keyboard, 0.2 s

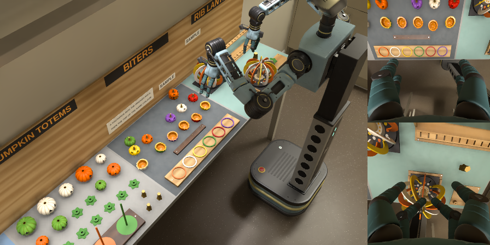R 368 1311 1722, -1 100 1, 52 0 85, 87, tips 19 -52 131, 19 51 131, -19 12 131, -19 -13 131. L 118 1174 1261, 0 100 1, 64 0 76, 112, tips 19 66 131, 19 -66 131, -19 -66 131, -19 66 131. Base. Camera 1514, -1 75 66, 100 2 0

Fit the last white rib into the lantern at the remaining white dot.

R> d8 r23 w27 q15 x1
